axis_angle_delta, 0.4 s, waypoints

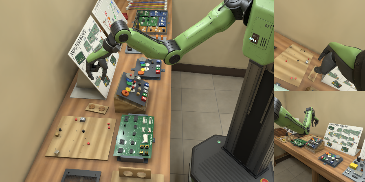R 675 -328 235, 9 11 -99, 77 -64 -1, 17, tips 15 25 125, 15 69 125, 6 44 74, -10 41 66. Base. Camera 998 511 894, -40 -65 -64, -84 54 -2

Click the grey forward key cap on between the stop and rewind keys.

position: -0.2 0.0 0.2; rotation: -0.10 -0.99 -0.12 0.2; gripper: 1.7; thumb: 0.0 0.1 0.0; index: 0.0 0.0 0.0; middle: 0.0 0.0 -0.1; ring: 0.0 0.0 -0.1
base: 5.7 0.3 5.4
